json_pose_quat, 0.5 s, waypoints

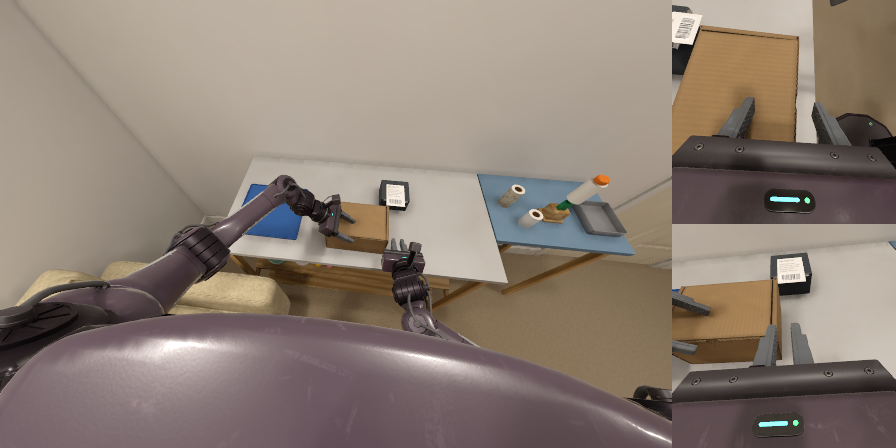R 472 -144 959, 87 2 -48, 2 -100 1, 16. L 525 10 913, 0 -76 -65, -100 -1 1, 70. Base. Camera 123 9 1605, 52 7 -85, 13 -99 0
{"right": {"position": [0.472, -0.144, 0.959], "rotation": [0.003, -0.861, -0.010, -0.508], "gripper": 0.016}, "left": {"position": [0.525, 0.010, 0.913], "rotation": [0.297, 0.647, -0.638, 0.294], "gripper": 0.070}, "base": [0.000, 0.000, 0.000]}

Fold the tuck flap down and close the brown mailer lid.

{"right": {"position": [0.471, -0.144, 0.959]}, "left": {"position": [0.524, 0.010, 0.908], "rotation": [0.313, 0.653, -0.633, 0.273], "gripper": 0.073}}
